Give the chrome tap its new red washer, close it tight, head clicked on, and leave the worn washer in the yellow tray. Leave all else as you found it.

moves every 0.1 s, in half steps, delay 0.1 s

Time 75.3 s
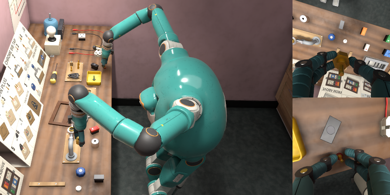C541 R459836708486597519506482598010t500486645i512515647m488513646e531741711 L457770491500600500528500404022t500522645i512483646m488482646e519721450

Rt500505499m500493498
hold
Rt500504499m500494499
Rt500506498m500494499
Rt500507498m500494498
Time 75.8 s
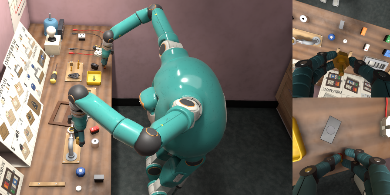C541 R459836708486597519506482598003t500491645i512515647m488507645e531741711 L457770491500600500528500404022t500522645i512483646m488482646e519721450

Rt500508497m500492497
Rm500491496
hold
hold
R500484498
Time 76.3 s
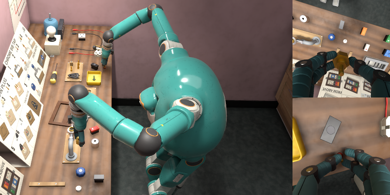C541 R459836708486597519506482598001t500493645i512515647m488507646e531741711 L457770491500600500528500404022t500522645i512483646m488482646e519721450

R500464498
R500436492500498500500
R497416483500496500500
R496404471498494500500
R494404460498492500500
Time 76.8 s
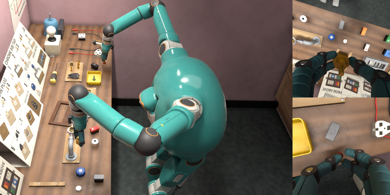C541 R459820706486597519504481598001t500493645i512515647m488507646e534730710 L457770491500600500528500404022t500522645i512483646m488482646e519721450

R491410445500490500500
R487424432500488500500
R484440417500484498500
R481458406500478498500
R478474399498474500500e453550502
